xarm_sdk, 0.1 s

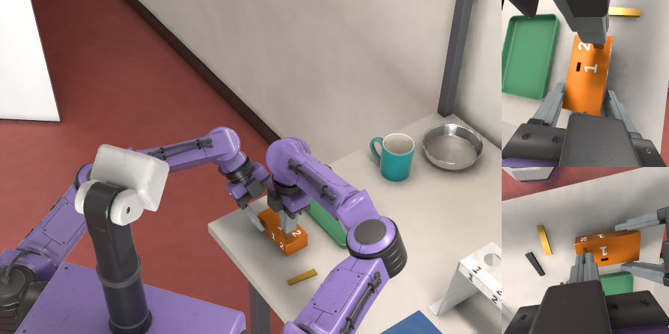R 577 -92 85, 1 0 -100, 61 79 0, 4. L 631 -33 39, -7 -58 -81, -75 57 -33, 65. Camera -608 -474 1472, 67 26 -70, 34 -94 -3
right.set_servo_cartesian([577.0, -91.7, 84.6, 179.9, 0.4, 142.4])
right.set_gripper_position(33)
left.set_servo_cartesian([631.2, -32.8, 38.7, -157.7, -28.3, -137.8])
left.set_gripper_position(590)

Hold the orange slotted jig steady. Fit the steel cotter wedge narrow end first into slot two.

right.set_servo_cartesian([577.1, -91.7, 69.3, 179.9, 0.4, 142.4])
right.set_gripper_position(0)
left.set_servo_cartesian([631.4, -32.9, 36.2, -157.3, -28.1, -138.2])
left.set_gripper_position(502)
